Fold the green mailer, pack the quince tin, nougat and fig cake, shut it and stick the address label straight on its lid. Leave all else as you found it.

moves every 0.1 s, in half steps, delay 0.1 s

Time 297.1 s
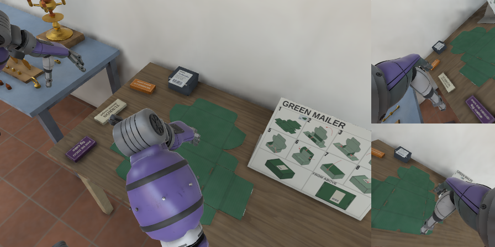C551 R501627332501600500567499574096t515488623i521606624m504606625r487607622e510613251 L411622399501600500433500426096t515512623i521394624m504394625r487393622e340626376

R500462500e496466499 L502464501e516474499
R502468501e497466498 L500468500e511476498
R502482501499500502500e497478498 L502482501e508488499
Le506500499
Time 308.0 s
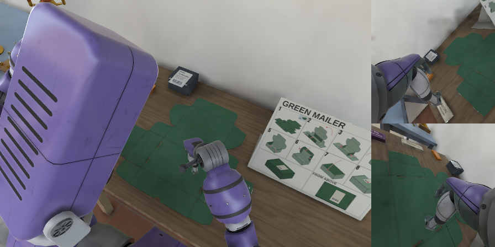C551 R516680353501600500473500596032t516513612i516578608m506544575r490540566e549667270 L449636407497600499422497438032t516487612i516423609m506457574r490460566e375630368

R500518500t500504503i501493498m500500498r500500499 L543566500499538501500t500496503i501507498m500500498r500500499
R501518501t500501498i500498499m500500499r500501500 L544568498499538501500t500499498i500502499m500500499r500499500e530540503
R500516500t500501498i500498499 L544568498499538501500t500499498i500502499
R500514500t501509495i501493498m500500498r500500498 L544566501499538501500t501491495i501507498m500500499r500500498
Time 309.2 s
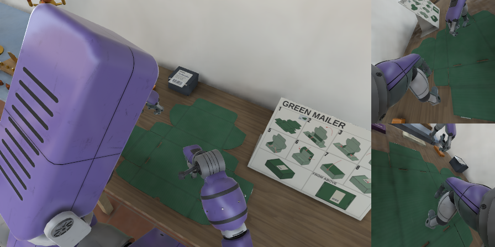C551 R516690353501600500473500596024t516520607i517574608m506544574r490540566e547670266 L475680407493600500400493507024t516480607i517425608m506457574r490460566e398649369

R500514500 L515560508
R500512500 L512550508
R500508500 L510534505
R500504500 L504518502
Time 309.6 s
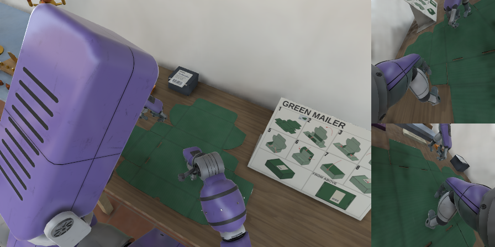C551 R516693353501600500473500596025t516520607i517574608m506544574r490540566e547671265 L478692409493600500401493508024t516480607i517425608m506457574r490460566e401652368

L500508500
hold
hold
Li500501501
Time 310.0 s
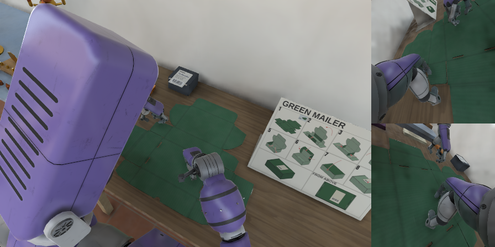C551 R516693353501600500473500596025t516520607i517574608m506544574r490540566e547671265 L478693409493600501401493508024t516480607i517425608m506457574r490460566e401653368

Li504506503
Li504510497
Li504511496
Li502511495
Li502510494
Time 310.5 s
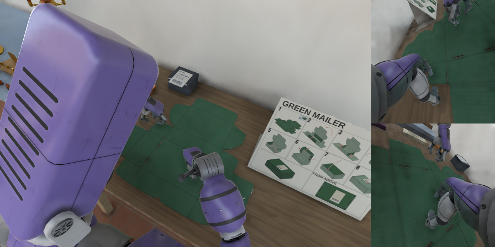C551 R516693353501600500473500596025t516520607i517574608m506544574r490540566e547671265 L478693409493600501401493508019t516480607i521436605m506457574r490460566e401653368

Li501510494
Li500509493
Li499508493
Li499508492
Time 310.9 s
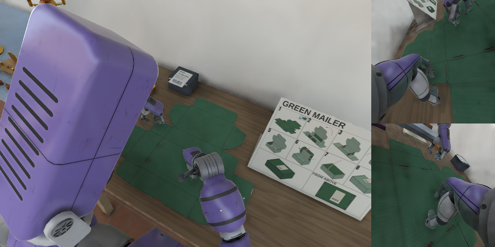C551 R516693353501600500473500596025t516520607i517574608m506544574r490540566e547671265 L478693409493600501401493508013t516481607i522448598m506457574r490460566e401653368

Li499507492
Li499506492
Li499505491
Li499505491
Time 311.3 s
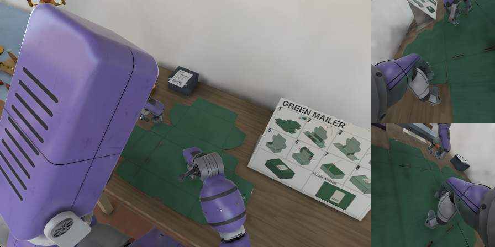C551 R516693353501600500473500596025t516520607i517574608m506544574r490540566e547671265 L478693409493600501401493508009t516481607i521457588m506457574r490460566e401653368

R500508500 Li499504491
R501516499 Li500504492
R503524500 Li500504493
R504526502 Li500503494
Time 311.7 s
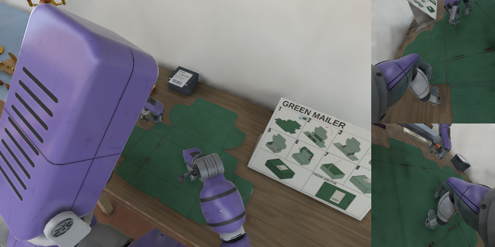C551 R516696353501600500472500596025t516520607i517574608m506544574r490540566e546672264 L478693409493600501401493508006t516481607i520462577m506457574r490460566e401653368

R501526501
R501520501
hold
hold
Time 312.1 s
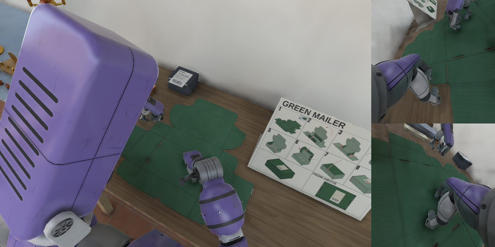C551 R517700354501600501473500596024t516519606i517574607m506544574r490540566e546673263 L478693409493600501401493508005t516481607i520465572m506457574r490460566e401653368

hold
R501514499 L506512500
R501520499i499501502 L510522499500502500500
L510526499
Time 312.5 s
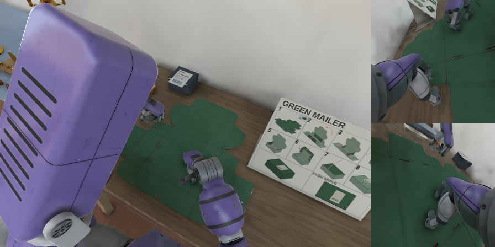C551 R517700354501600501473499596024t516520606i517574607m506544574r490540566e546673263 L479695408493600501401493508005t516481607i520465572m506457574r490460566e402654367

L508528500500502500500
R501520499 L508526500
L510522496
L514514495
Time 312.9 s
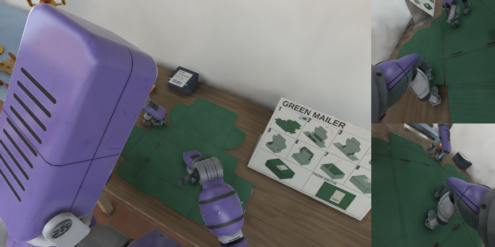C551 R517700354501600501472499596024t516519606i517574607m506544574r490540566e546673263 L481701408493600501401493509005t516481607i520465572m506457574r490460566e404656366

Ri499502503 L517506492
L513502494
Rt501499501 L507500496
L509492498
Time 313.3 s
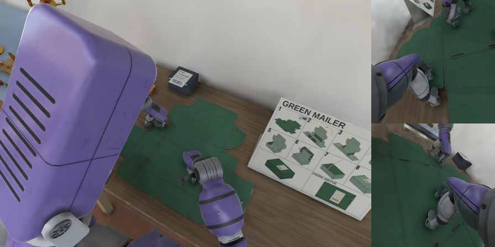C551 R517700354501600501472499596024t516519606i517574607m506544574r490540566e546673263 L482701407493600501401493509006t515482607i520465572m506457574r490460566e405656366

L509480498
Ri499503503 L510468496
L513462494
L520458490
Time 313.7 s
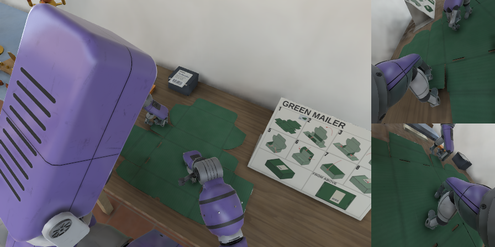C551 R517700354501600501472499596024t516519606i517573607m506544574r490540566e546673263 L483695406493600501401493509007t514483608i520465572m506457574r490460566e405654367

Rt501500501i499504503 L528458486e509482510
L535460482
Ri499504504 L534468484
Ri499504504 L504478499
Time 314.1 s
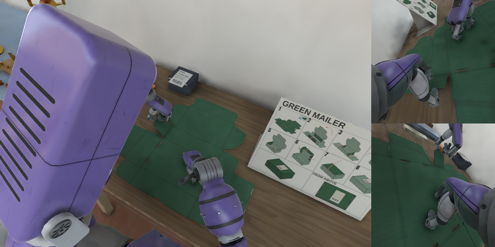C551 R517700354501600501472499596024t516519606i517574607m506544574r490540566e546673263 L488686403493600501401493509007t515483607i520465572m506457574r490460566e408650369

L468492518
Ri498505504 L452520530
L455554527
L476572516
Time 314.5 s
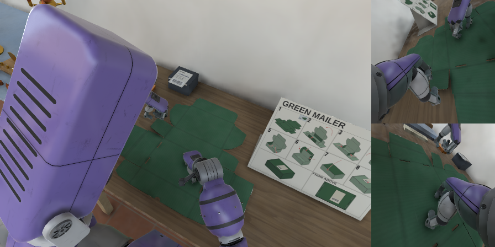C551 R517700354501600502472499596024t516519606i516574607m506544574r490540566e546673263 L480690408493600501401493509005t516481607i520465572m506457574r490460566e403652369

L501568504500500497500
L526548490500500492500
Ri498506504 L542516484499500487500
L541486482499500490500
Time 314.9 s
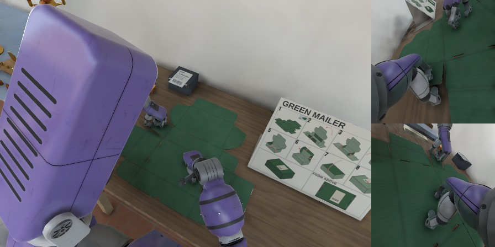C551 R517700354501600502472499596024t516519606i516574607m506544574r490540566e546673263 L485700406499600500400499509005t516481607i520465572m506457574r490460566e405657366

Rt502499502 L535464485
L545450478
L558446469
Ri498507504 L570462464499500493500
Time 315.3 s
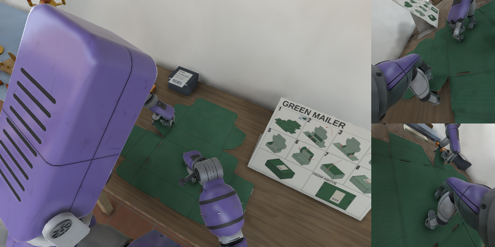C551 R517700354501600502472499596024t516519606i516574607m506544574r490540566e546673263 L494690401500600500400500509005t516481607i520465572m506457574r490460566e410655367

Rt503499501 L575486460498500486500
L569512463498500483500e525520486
L563536465497500481500e520528480
Ri498508504 L542550478
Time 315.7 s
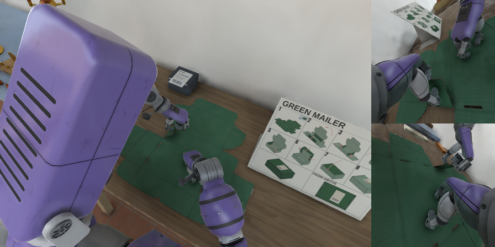C551 R517700354501600502472498596024t517519606i516574607m506544574r490540566e546673263 L509691392512599499401512510006t516481607i520465572m506456574r490460566e416658364

L529550487
L514534495
Rt504499502 L503512500
L493486504500500503500
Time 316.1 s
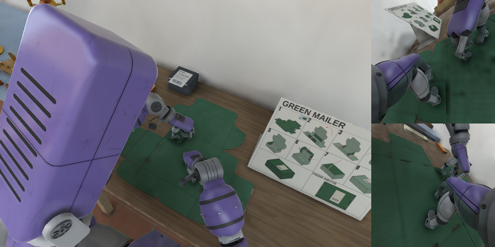C551 R517700354501600502472498596024t517519606i516574607m506544574r490540566e546673262 L513697390513599499401513509005t516481606i520465572m506457574r490460566e419661362

Ri498509504 L483458505501500507500
Rt504499501 L470432500502498511500
L457422490502500514500
L444432480499500514500
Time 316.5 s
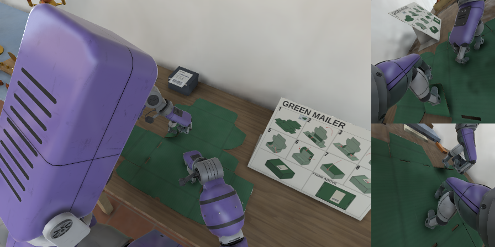C551 R517700354501600502472499596024t518519606i517574607m506544574r490540566e546673262 L507684389506600500401506509005t516481606i520465572m506457574r490460566e415655366

L432450469499500514500
Ri498509504 L414482464499500511500
L397508463500500508500
Ri498510504 L387520461498500507500
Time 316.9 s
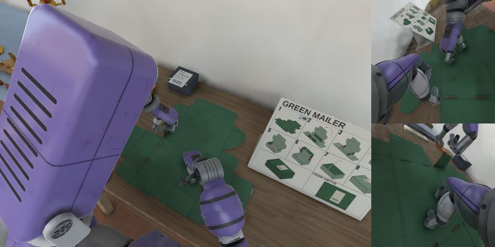C551 R517700354500600502472498596024t518519606i517574607m506544574r490540566e546673262 L488678382498600501400498509005t516481607i520465572m506457574r490460566e399655366

L390524461498502507500
L397528460498502507500
L401532455498500507500
Ri497510504 L419540449e406478458
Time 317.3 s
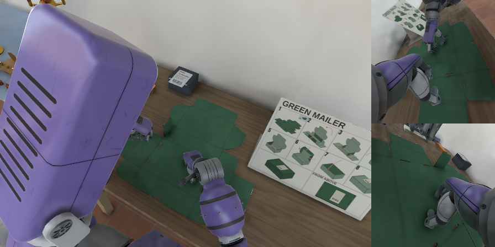C551 R517700354500600502472498596024t518520606i517574607m506544574r490540566e546673262 L465684373494600502401494509005t516481607i520465572m506457574r490460566e375653359

L435550442
L448548447
Rt502498502 L463534461
L479520479
